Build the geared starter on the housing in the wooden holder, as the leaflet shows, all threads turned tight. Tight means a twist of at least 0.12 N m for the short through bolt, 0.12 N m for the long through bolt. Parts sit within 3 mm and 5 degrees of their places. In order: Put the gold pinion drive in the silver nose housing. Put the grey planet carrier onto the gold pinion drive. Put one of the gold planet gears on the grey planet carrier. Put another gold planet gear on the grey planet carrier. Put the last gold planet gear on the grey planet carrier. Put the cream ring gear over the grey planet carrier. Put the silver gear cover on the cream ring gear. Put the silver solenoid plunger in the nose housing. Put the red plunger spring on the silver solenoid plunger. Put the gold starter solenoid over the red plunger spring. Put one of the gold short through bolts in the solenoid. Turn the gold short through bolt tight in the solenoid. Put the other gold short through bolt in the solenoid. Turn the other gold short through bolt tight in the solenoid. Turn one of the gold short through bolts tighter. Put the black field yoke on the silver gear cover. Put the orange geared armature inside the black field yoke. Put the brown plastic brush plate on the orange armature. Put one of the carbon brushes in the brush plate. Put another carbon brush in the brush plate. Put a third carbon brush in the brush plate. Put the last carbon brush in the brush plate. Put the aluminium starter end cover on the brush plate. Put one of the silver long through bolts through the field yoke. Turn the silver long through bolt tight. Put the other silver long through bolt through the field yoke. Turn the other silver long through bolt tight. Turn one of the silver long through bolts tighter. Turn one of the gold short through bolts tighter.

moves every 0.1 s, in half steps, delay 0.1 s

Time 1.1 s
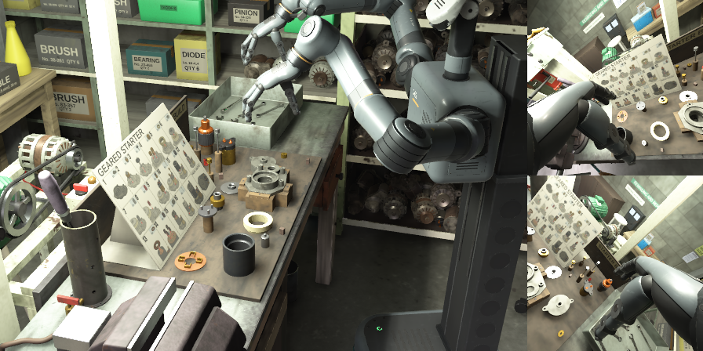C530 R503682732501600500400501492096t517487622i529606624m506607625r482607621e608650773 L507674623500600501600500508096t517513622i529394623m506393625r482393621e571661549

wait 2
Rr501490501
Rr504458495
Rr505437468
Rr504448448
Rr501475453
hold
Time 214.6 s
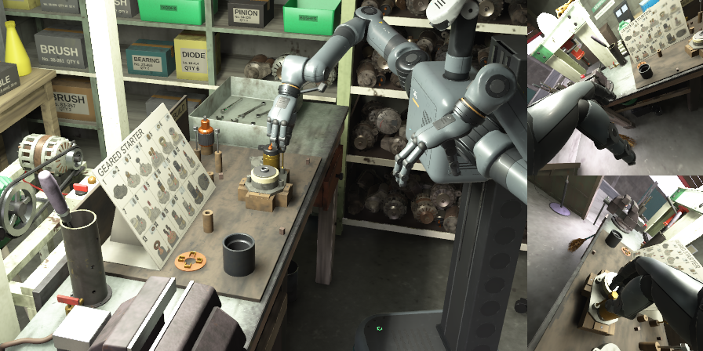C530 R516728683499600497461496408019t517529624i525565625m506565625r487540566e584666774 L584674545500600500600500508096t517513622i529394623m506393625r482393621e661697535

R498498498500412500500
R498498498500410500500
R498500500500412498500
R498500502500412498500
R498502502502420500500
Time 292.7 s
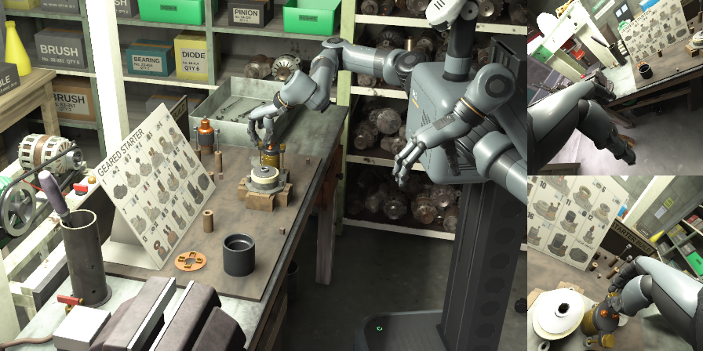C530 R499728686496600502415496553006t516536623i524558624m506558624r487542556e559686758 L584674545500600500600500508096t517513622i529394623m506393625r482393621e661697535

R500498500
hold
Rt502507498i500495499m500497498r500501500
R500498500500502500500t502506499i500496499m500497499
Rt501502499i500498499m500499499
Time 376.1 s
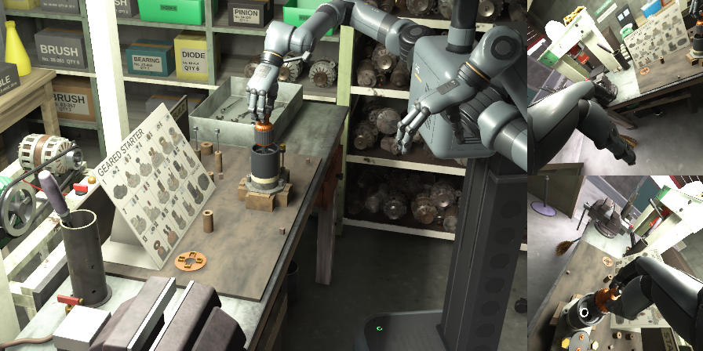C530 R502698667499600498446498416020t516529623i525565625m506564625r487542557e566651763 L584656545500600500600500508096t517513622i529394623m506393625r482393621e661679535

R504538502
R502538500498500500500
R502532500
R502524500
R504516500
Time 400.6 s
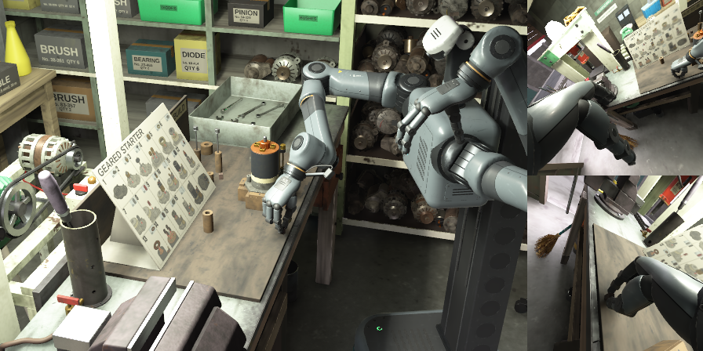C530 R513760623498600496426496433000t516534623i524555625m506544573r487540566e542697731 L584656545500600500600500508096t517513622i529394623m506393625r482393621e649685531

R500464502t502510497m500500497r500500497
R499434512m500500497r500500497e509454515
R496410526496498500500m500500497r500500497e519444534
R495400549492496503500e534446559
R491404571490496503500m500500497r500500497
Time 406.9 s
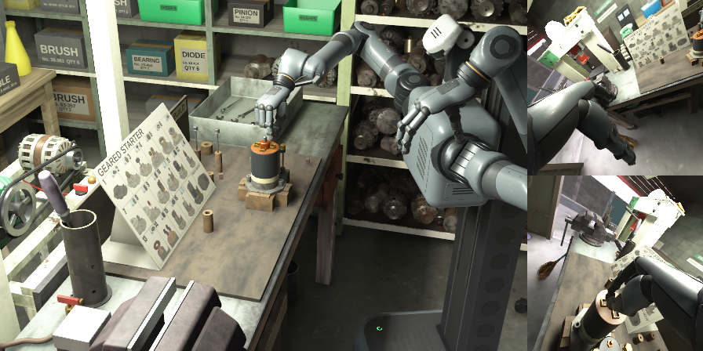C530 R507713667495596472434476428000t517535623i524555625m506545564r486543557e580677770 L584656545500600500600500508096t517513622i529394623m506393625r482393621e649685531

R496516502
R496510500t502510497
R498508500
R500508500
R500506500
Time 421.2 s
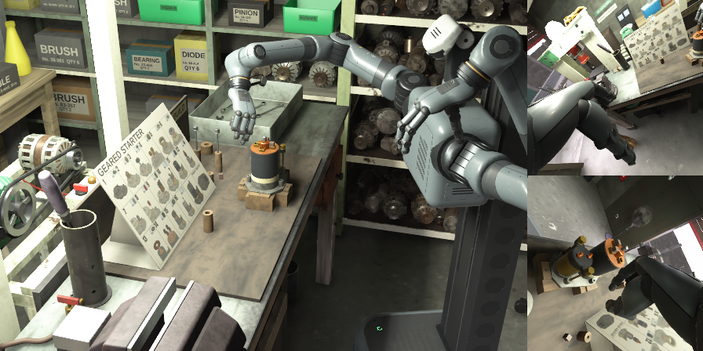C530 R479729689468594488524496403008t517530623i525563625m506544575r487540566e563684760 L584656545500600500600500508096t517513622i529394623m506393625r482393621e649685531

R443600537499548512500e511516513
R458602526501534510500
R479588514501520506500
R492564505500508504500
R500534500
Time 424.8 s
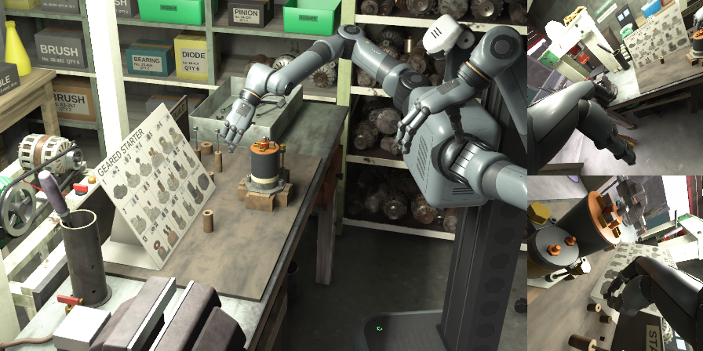C530 R479730686460591512470500405000t515536623i524556625m506544566r487541558e569678763 L584656545500600500600500508096t517513622i529394623m506393625r482393621e649685531

R562420434502538500500
R558424436504538500500m500501499r500501500
R553432441504534500500
R540458456502524500500
R524496476500514500500
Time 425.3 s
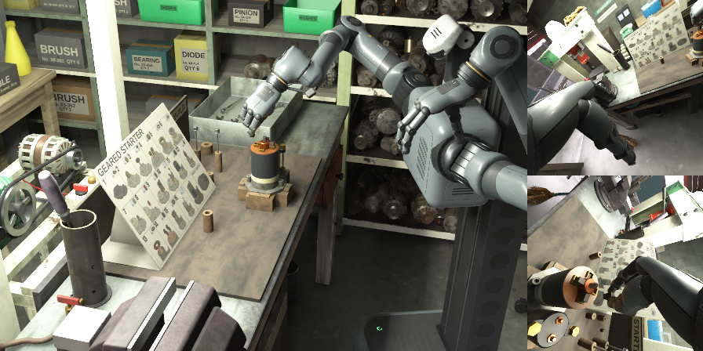C530 R494710670465590528441502419000t515536623i524556625m506545563r486543557e567669758 L584656545500600500600500508096t517513622i529394623m506393625r482393621e649685531

R509516491500506500500
hold
R500504500
hold
hold
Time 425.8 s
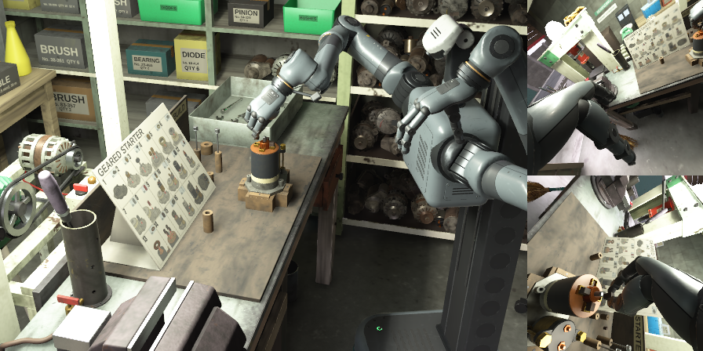C530 R496712668467590529438502422000t515536623i524556625m506545563r486543557e565668756 L584656545500600500600500508096t517513622i529394623m506393625r482393621e649685531

hold
Rt504510497
hold
hold
R502508500506506501500
R504516500510512501500
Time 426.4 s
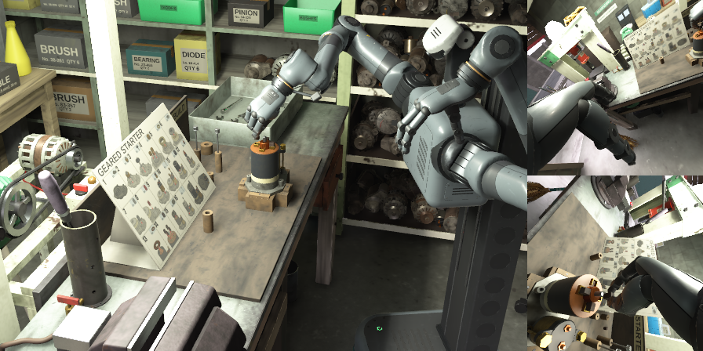C530 R496712668467590529438502422000t516536623i524556625m506545563r486543557e565669756 L584656545500600500600500508096t517513622i529394623m506393625r482393621e649685531

R504516498508508501500e491492485
R502510498
R502506500
R502508502
hold
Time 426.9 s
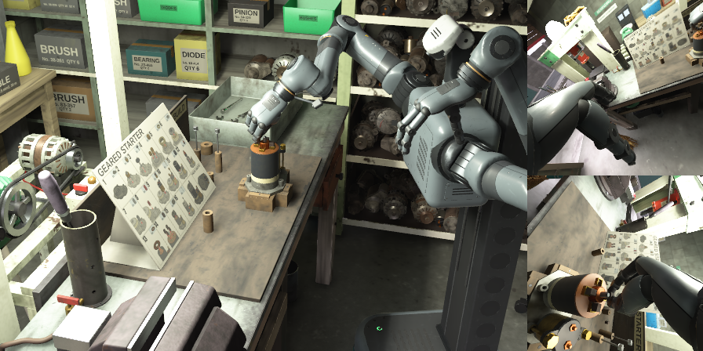C530 R497715668467588536434506425000t516536623i524556625m506545563r486543557e564668753 L584656545500600500600500508096t517513622i529394623m506393625r482393621e649685531

R500504500
R500502498
hold
R500500498
R500500496
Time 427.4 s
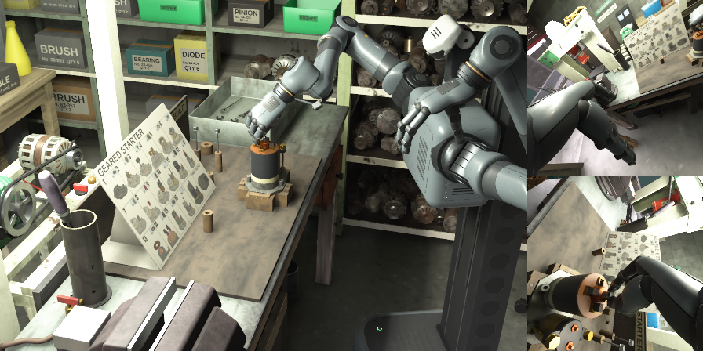C530 R497716668468588535434506425000t516536623i524556625m506545563r486543557e563668753 L584656545500600500600500508096t517513622i529394623m506393625r482393621e649685531

hold
R500502500
hold
R500502502
R500502502492500503500
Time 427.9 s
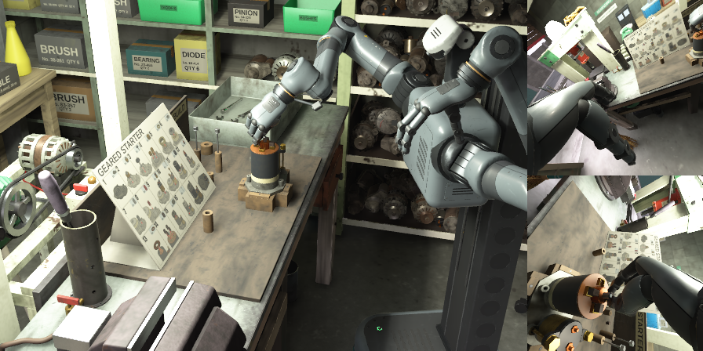C530 R497716668468588535434506425000t516536623i524556625m506545563r486543557e563668753 L584656545500600500600500508096t517513622i529394623m506393625r482393621e649685531

R502502504482500506500
R503500508477500508500
R503502510475500508500
R503502508478494506500
R501504506484488503500
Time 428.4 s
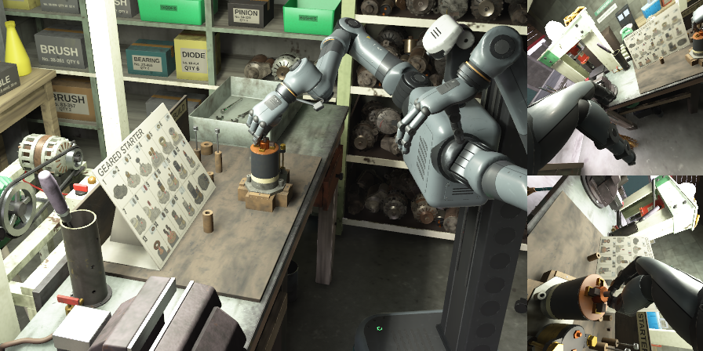C530 R497717669463590522434491426000t516536623i524556625m506545563r486543557e568672760 L584656545500600500600500508096t517513622i529394623m506393625r482393621e649685531

R500502504490490503500
hold
R500500500500500500500
hold
hold
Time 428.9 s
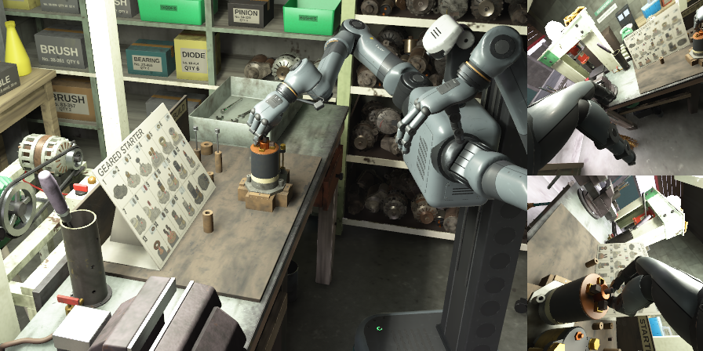C530 R497717669460591512439484423000t516536623i524556625m506545563r486543557e572674763 L584656545500600500600500508096t517513622i529394623m506393625r482393621e649685531

hold
Rt503508498i499492497
Rt501503499i500497499
Rt500499500i500501500
Rt500499500i500501500
Rt500498500i500502500
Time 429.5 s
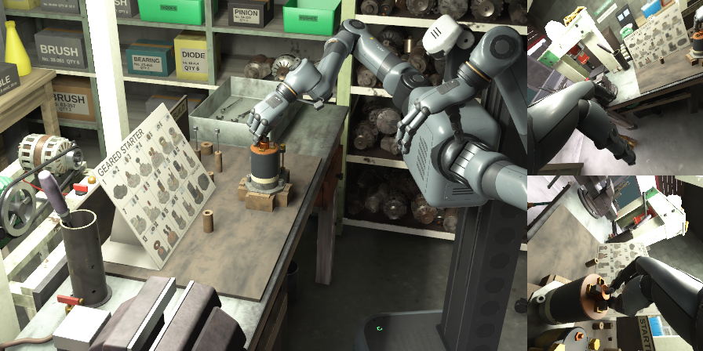C530 R497717669460591513439484423000t516534624i524557625m506545563r486543557e572674763 L584656545500600500600500508096t517513622i529394623m506393625r482393621e649685531

Rt500498500i500502500
Rt500495500i500505500m500500502r500499501
Rt501496500m500499506r500499505
Rm500500506r500497507
Rm500500506r500498507
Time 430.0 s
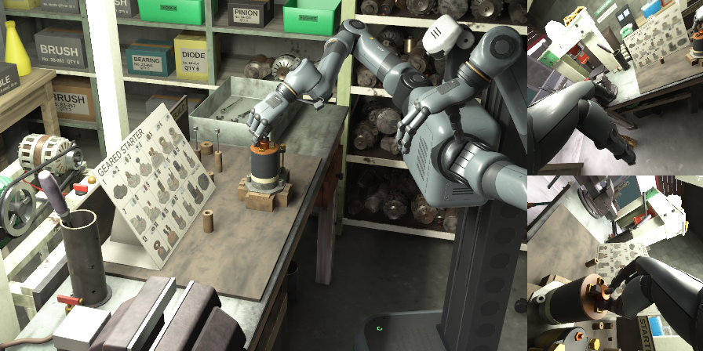C530 R497717669460591513439484423007t516530624i525562625m506544567r487542560e572674763 L584656545500600500600500508096t517513622i529394623m506393625r482393621e649685531

R500498500i500501500m500500506r500499505
R500484500r500500503
R500470500
R500476500m500500501r500500501
Rm500500501
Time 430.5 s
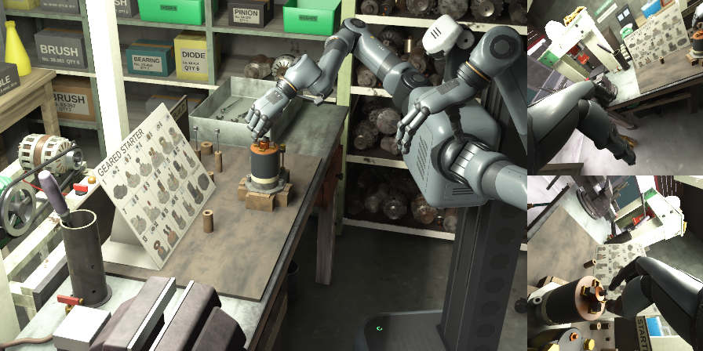C530 R497713669460591513439484423008t517529623i525563625m506544574r487540566e572673763 L584656545500600500600500508096t517513622i529394623m506393625r482393621e649685531

hold
R500500502
hold
hold
hold
R504500500 L504500502 B502500500
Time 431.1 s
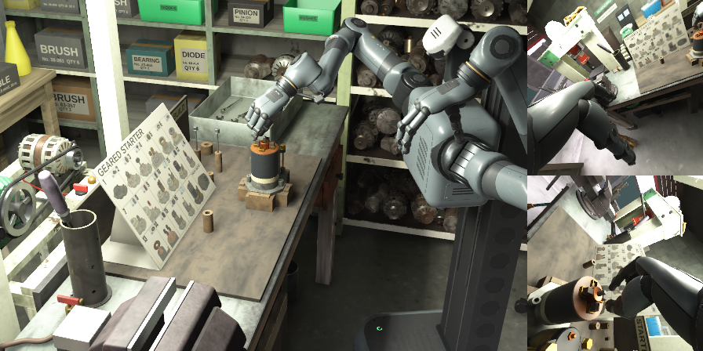C530 R497713669460591513439484423008t517529623i525563625m506544575r487540566e572672763 L584656545500600500600500508096t517513622i529394623m506393625r482393621e649685531

R510500501 L510500501e510500503 B505500500
R516500502 L516500500e519500506 B508500500
R520502502 L520500502e519500506 B511500500
R524500502 L524500504e523500508 B513500500
R524500502 L524500502e525498510 B514500500
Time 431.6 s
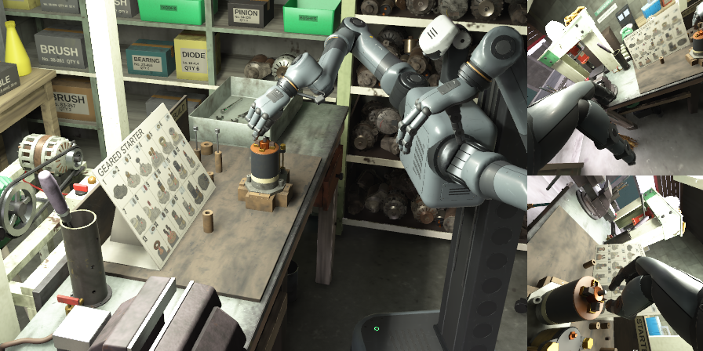C530 R497713669460591513438484423008t517529623i525563625m506544575r487540566e571672764 L584656545500600500600500508096t517513622i529394623m506393625r482393621e649685532

R524500502 L524500502e525500510 B513500500
R524500502 L524498502e521502508 B512500500
R520500502 L520498502e519500508 B509500500
R514500501 L514500501 B507500500
L508500501
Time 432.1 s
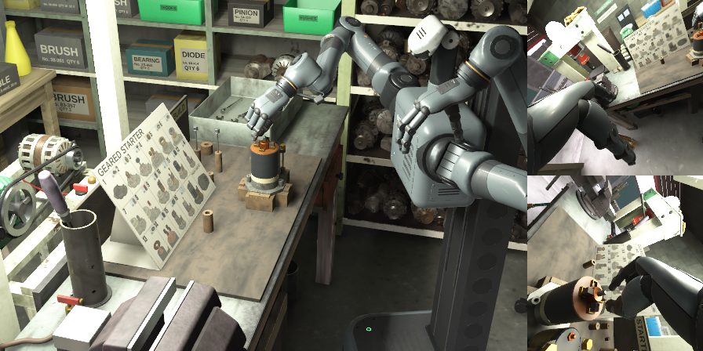C530 R497713669460591513439484423008t517529623i525563625m506544575r487540566e568672765 L584656545500600500600500508096t517513622i529394623m506393625r482393621e649685534

hold
R502500500
hold
hold
hold
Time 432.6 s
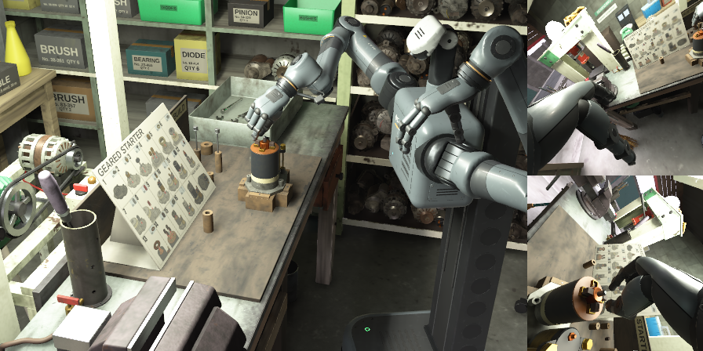C530 R497713669460591513438484423008t517529623i525563625m506544575r487540566e567672766 L584656545500600500600500508096t517513622i529394623m506393625r482393621e649686534

R489488507500498498500
R474480519497496494500
R441492540495492488500
R411512559494488482500
R392524570494486480500
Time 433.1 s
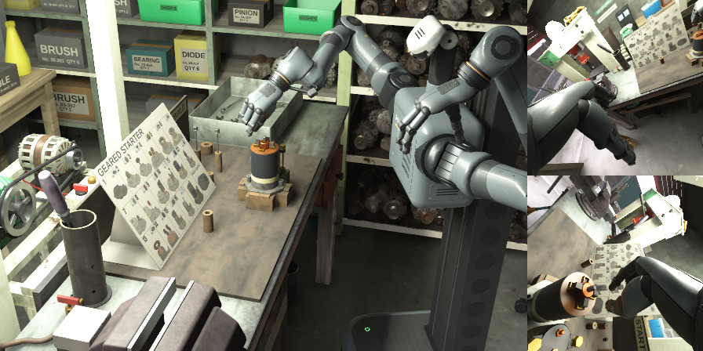C530 R491711673464593510440485421008t517529623i525563625m506544575r487540566e568672766 L584656545500600500600500508096t517513622i529394623m506393625r482393621e649686534

R390526571492484481500
R390526571494484480500
R392524570494486480500
R400522566496486480500e429520450
R403522563496488482500
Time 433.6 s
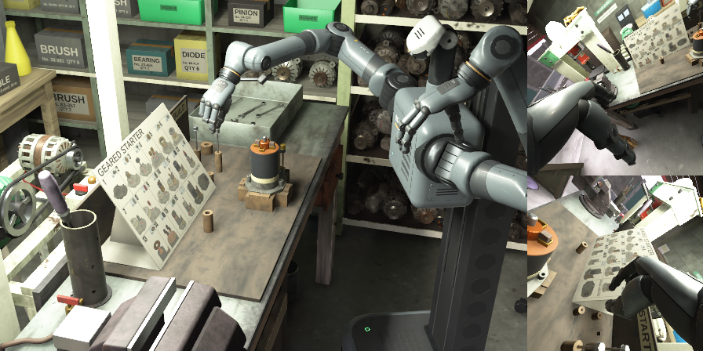C530 R463718692482598500449491414008t517529623i525563625m506544575r487540566e557676760 L584656545500600500600500508096t517513622i529394623m506393625r482393621e649686534

R419524554497490484500
R438526542497492488500
R447526535499494492500
R449526535501496492500e448536420
R464556525499498494500e456550440
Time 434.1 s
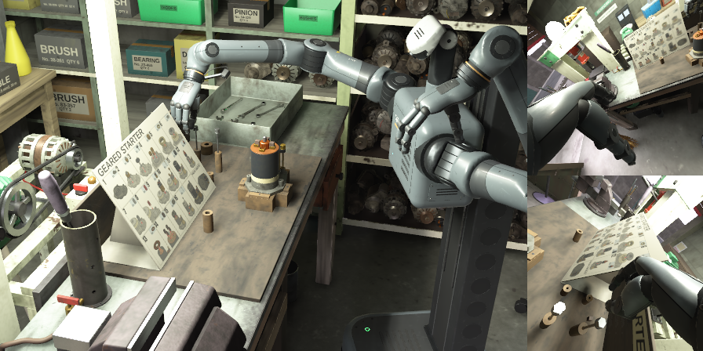C530 R443725704496600496457495410008t517529623i525563625m506544575r487540566e540684744 L584656545500600500600500508096t517513622i529394623m506393625r482393621e649686534

R481598514500500496500
R491598509
R497574506
R500542502
hold
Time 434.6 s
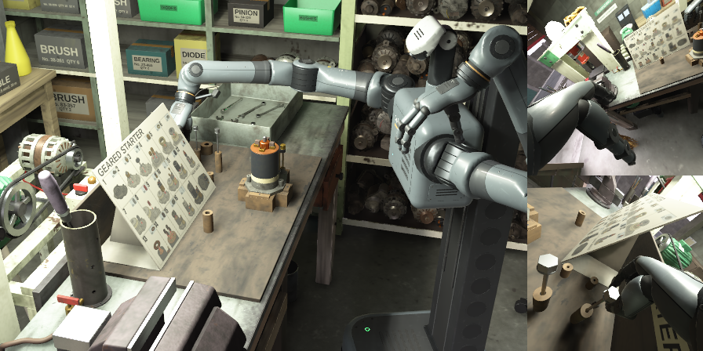C530 R438746708500600496458496409008t517529623i525563625m506544575r487540566e534697736 L584655546500600500600500508096t517513622i529394623m506393625r482393621e648686534

hold
hold
hold
R500514500500498500500
R500530498
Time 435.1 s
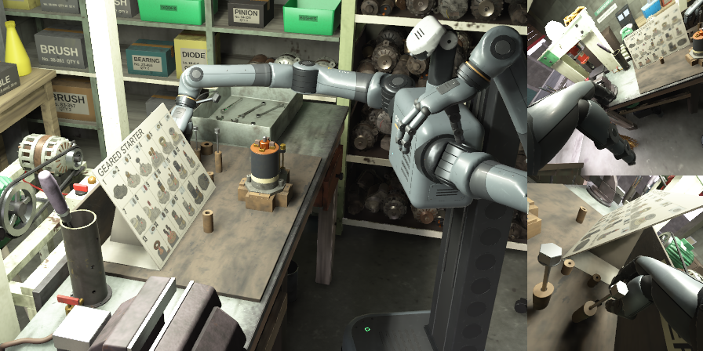C530 R438747708499600496458496409008t517529623i525563625m506544575r487540566e534697736 L584656545500600500600500508096t517513622i529394623m506393625r482393621e648686534

R500536498500498498500
R498534500
R500530500
R500526500
R500524500
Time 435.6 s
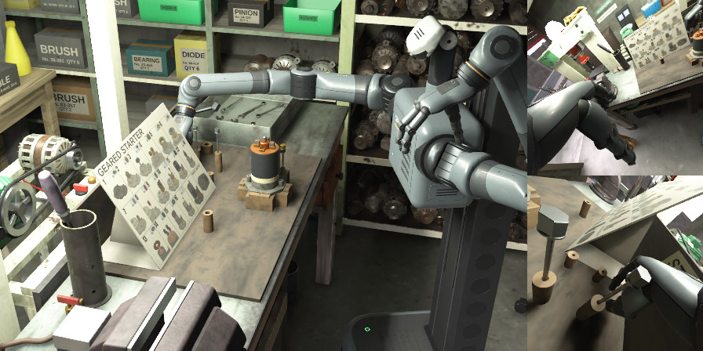C530 R438755708500600496459496409008t517529623i525563625m506544575r487540566e533701733 L584656545500600500600500508096t517513622i529394623m506393625r482393621e648686534

R500524500
R500516500
hold
hold
hold
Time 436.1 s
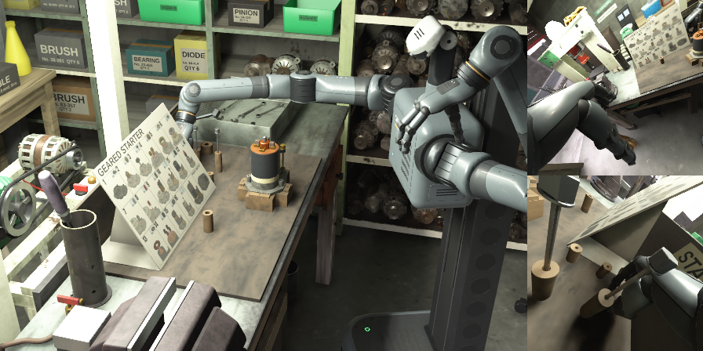C530 R438760707500600496459496409008t517529623i525563625m506544575r487540566e532703732 L584656545500600500600500508096t517513622i529394623m506393625r482393621e648686534

Rt500505500i499495500
hold
Ri499494500
Rt500504500i499494500
Rt500504500i499494500
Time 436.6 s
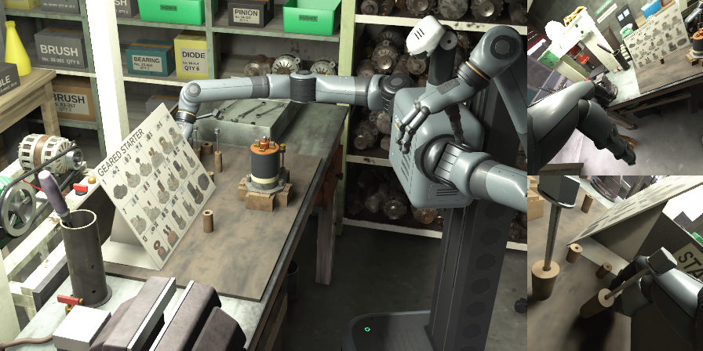C530 R438760708500600496459496409001t517534624i524558625m506544575r487540566e532703732 L584656545500600500600500508096t517513622i529394623m506393625r482393621e648686534

Rt500501500i500498499
Rt501504498i500494497m500500499r500500499
Rt501509497i499491496m500500497r500500497
Rt501511496i499490496
Rt502510497m500500497r500500497
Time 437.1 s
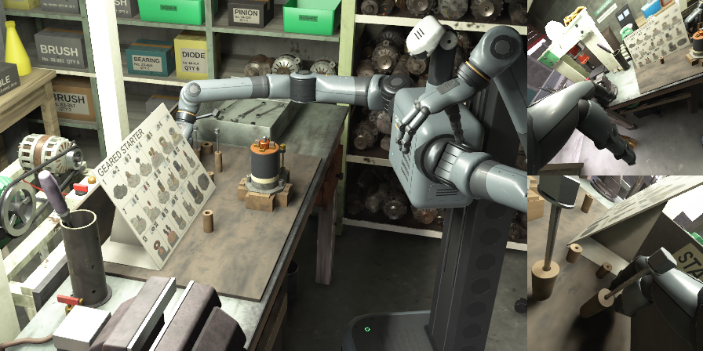C530 R438760708500600496459496409000t516535623i524555625m506544573r487540565e532703732 L584656545500600500600500508096t517513622i529394623m506393625r482393621e648686534

R500486500i499490496m500500497r500500497
R500462500m500500497r500500497e501476508
R500428500m500500497r500500497
R502398500
R502378498t503510497m500500497r500501497
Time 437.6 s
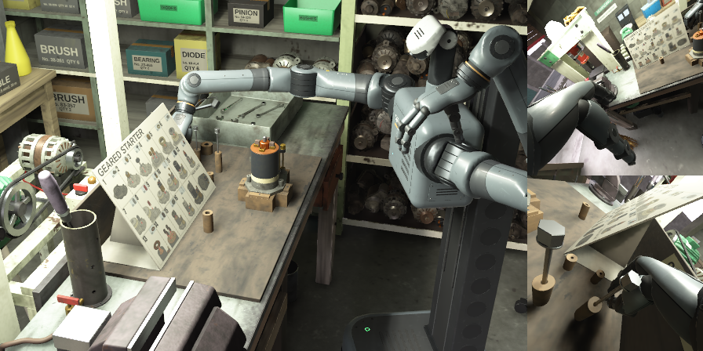C530 R438749708500600496459496409000t516535623i524555625m506544569r487540560e533699733 L584656545500600500600500508096t517513622i529394623m506393625r482393621e648686534

R504372498500502500500
R511378493500508500500e518446518
R523394486498520500500m500500497r500501499e535448555
R534408479496528500500
R546430472494538501500
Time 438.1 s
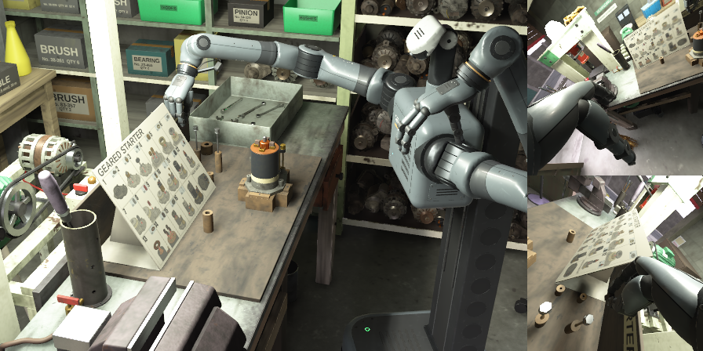C530 R441718705499600495450495413000t516535623i524555625m506544565r487542557e536685739 L584656545500600500600500508096t517513622i529394623m506393625r482393621e649686534

R555448465494546501500
R562464458494552501500
R572476451492558503500
R579490444490562503500
R583498442490564505500
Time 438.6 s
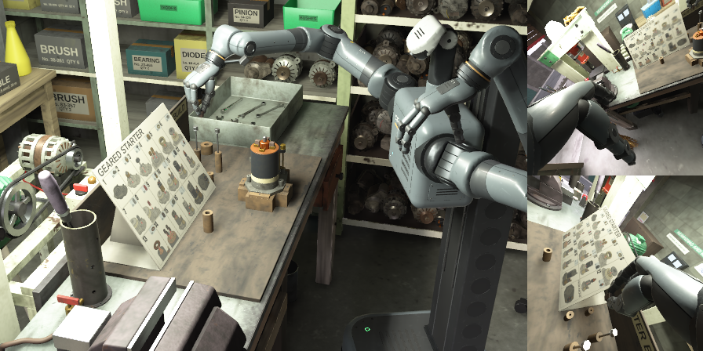C530 R457707695493599492416490446000t516535623i524555625m506544564r487542557e554676758 L584656545500600500600500508096t517513622i529394623m506393625r482393621e649686534

R583504440492566505500
R583506440492566505500e512482501
R581504440495566507500
R581502440495566509500
R579502442497568508500
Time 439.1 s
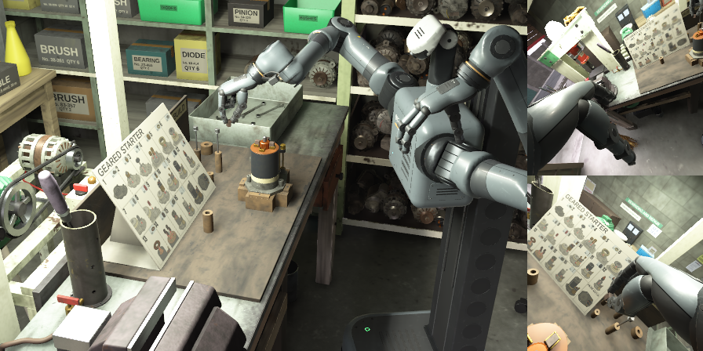C530 R479707680482598493402482504000t516536623i524555625m506544564r487542557e561671761 L584656545500600500600500508096t517513622i529394623m506393625r482393621e649685534

R579502442499568506500e439468423
R577504443499566506500e437462405
R575506443501562506500e450448390
R564512452502552504500e472440394
R540524472504532502500t504510497m500501500r500501499e491452425
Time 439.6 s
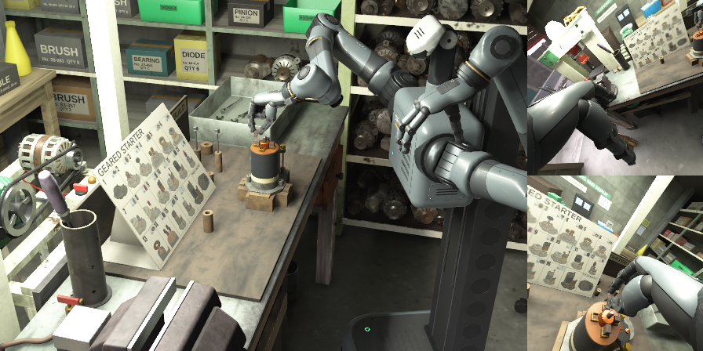C530 R499708665473596505422475557000t516536623i524555625m506544564r487542557e547663741 L584656545500600500600500508096t517513622i529394623m506393625r482393621e649686534

R517528488502514500500e498472460
R504518500e500488484
R500506502500502498500
hold
hold
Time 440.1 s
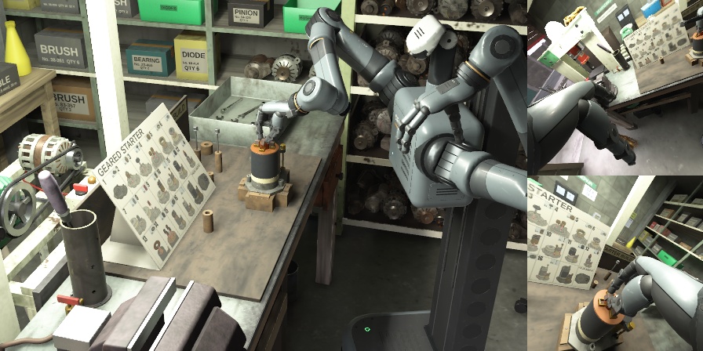C530 R502712664473596509429474565000t516535623i524555625m506545564r486543556e546655731 L584656546500600500600500508096t517513622i529394623m506393625r482393621e649686534

hold
hold
R498506502498502504500
R498510502495504507500e504494498
R500512500e508488497
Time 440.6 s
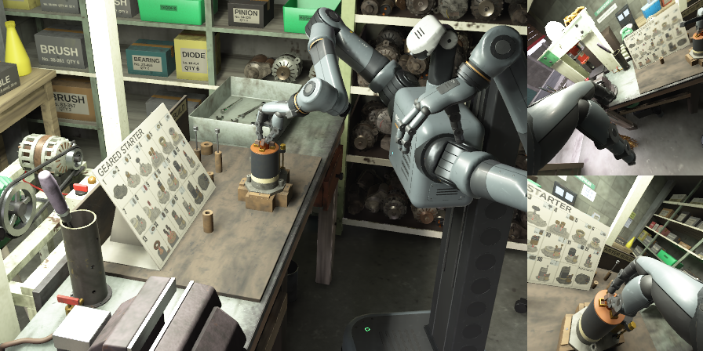C530 R502713663472596509430473566000t516535623i524555625m506545564r486543556e546656731 L584656545500600500600500508096t517513622i529394623m506393625r482393621e649686534

R500508502e510488497
R502508502e504494498
R500506502
R500506500
hold
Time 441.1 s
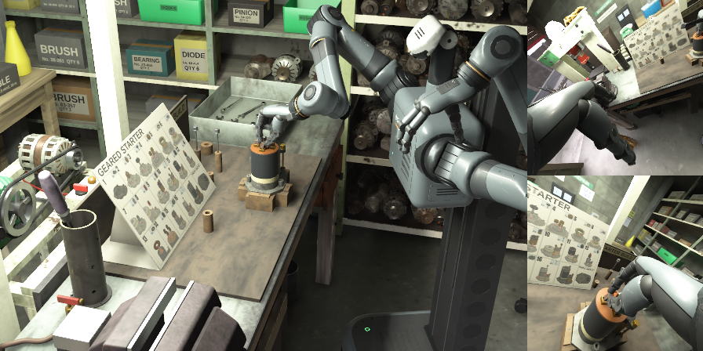C530 R502715664471595507431474567000t516535623i524555625m506545564r486543556e547654730 L584656545500600500600500508096t517513622i529394623m506393625r482393621e649685534

R502502500
hold
R502500500
R502500500
hold
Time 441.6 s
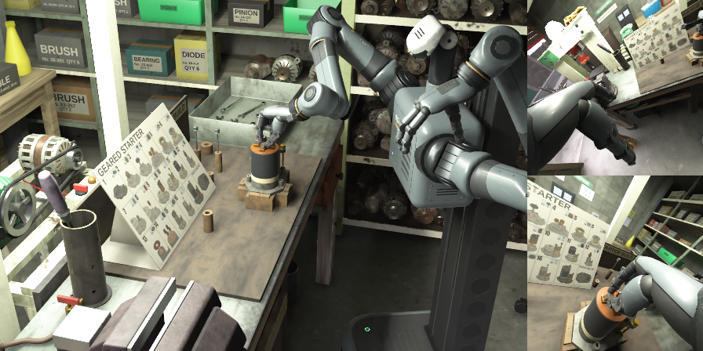C530 R502716663471595507431474567000t516535623i524555625m506545564r486543556e547654730 L584656545500600500600500508096t517513622i529394623m506393625r482393621e649686534

hold
R500502500
R500504500
R498502500497500490500
R494500501494500480500
R492500503492500477500
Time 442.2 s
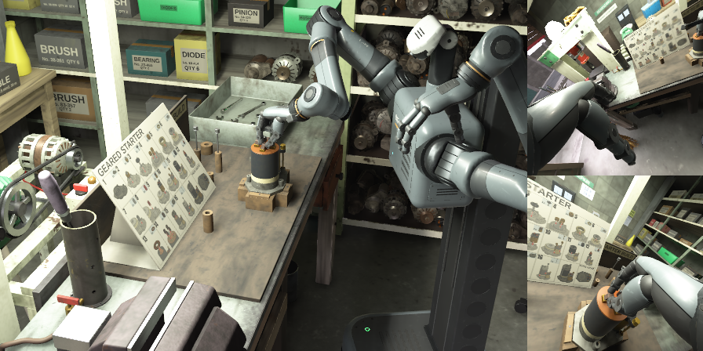C530 R502716663475597506430478568000t516536623i524555625m506545564r486543556e547654731 L584656545500600500600500508096t517513622i529394623m506393625r482393621e649686534

R492502503492498477500
R492504503494492478500
R492504503495488484500t505510497
R496502500497492492500
hold
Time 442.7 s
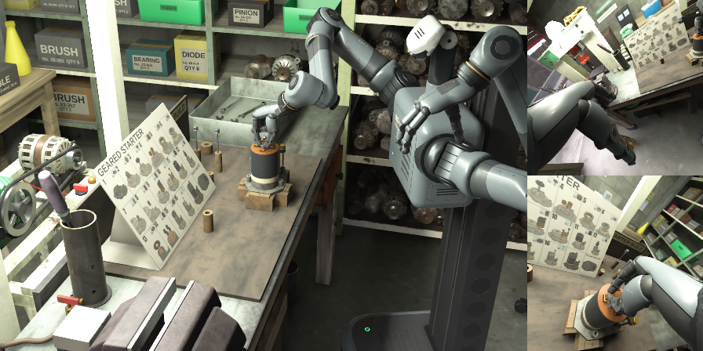C530 R501717664492600500424494565000t516535623i524555625m506545564r486543556e547656735 L584656545500600500600500508096t517513622i529394623m506393625r482393621e649686534

R500500500
hold
hold
hold
hold
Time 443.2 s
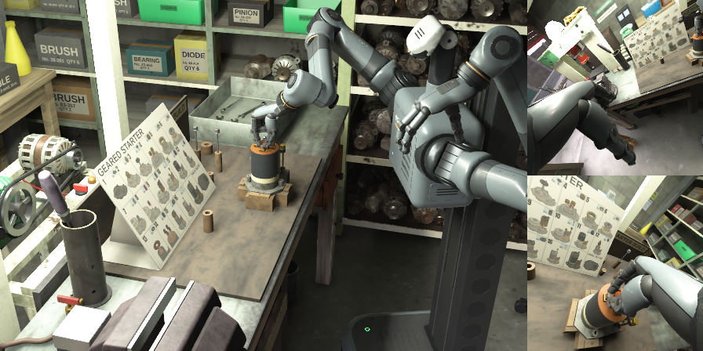C530 R501717664493600500423495564000t517535623i524555625m506545564r486543556e547657735 L584656545500600500600500508096t517513622i529394623m506393625r482393621e649686534

hold
hold
hold
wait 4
Rt502510497
hold
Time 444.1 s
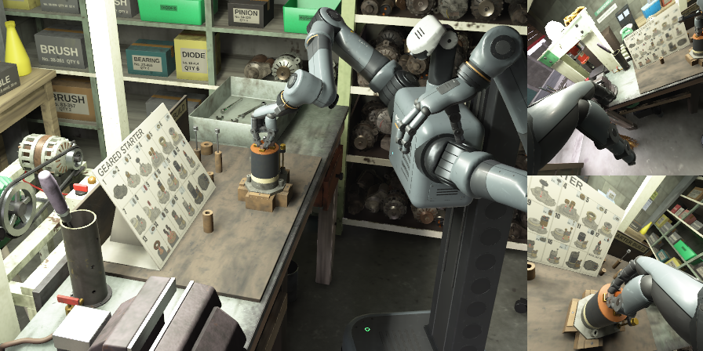C530 R501717664493600500423495564000t517535623i524555625m506545564r486543556e547657735 L584656545500600500600500508096t517513622i529394623m506393625r482393621e649686534

hold
hold
hold
hold
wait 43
Ri499491497
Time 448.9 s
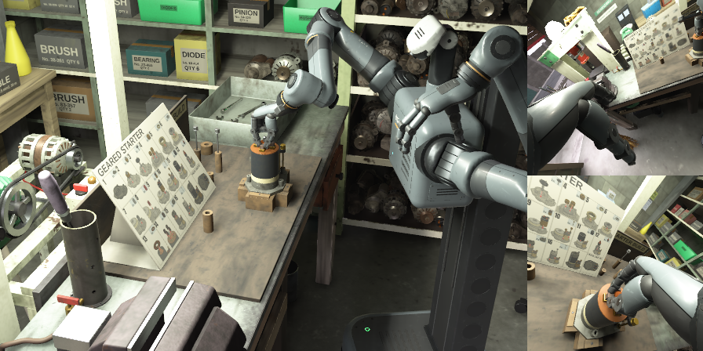C530 R501717664493600500423495564000t517535623i524555625m506545564r486543556e547657735 L584656545500600500600500508096t517513622i529394623m506393625r482393621e649686534

Rt501505499i499496499
Rt500499500i500500499
Ri500501500
Rt500498500i500501500
Rt500498500i500502500
